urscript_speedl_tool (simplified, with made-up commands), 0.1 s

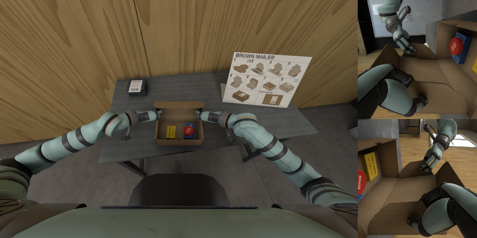R 105 457 334, -17 65 74, -97 -26 1, 0, tips 13 34 102, 17 45 103, 4 47 104. L -106 457 336, 19 65 73, -96 26 2, 0, tips 14 -35 102, 18 -46 104, 4 -49 103. Base. Head 0 53. Camera 1424, 0 83 55, 100 0 0

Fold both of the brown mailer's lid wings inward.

right: speedl(in_tool([0.057, -0.012, -0.015, 0.00, -0.52, -0.25]), a=5)
right: rq_move(255)
right: set_thumb([0.000, 0.000, 0.000])
right: set_index([-0.005, -0.011, 0.000])
right: set_middle([0.000, 0.000, 0.000])
left: speedl(in_tool([0.066, -0.003, -0.020, -0.09, -0.54, 0.19]), a=5)
left: rq_move(255)
left: set_thumb([0.000, 0.000, 0.000])
left: set_index([-0.004, 0.011, -0.007])
left: set_middle([0.000, 0.000, 0.000])
set_base([0.000, 0.000, 0.00])
set_head([0.00, 0.00])
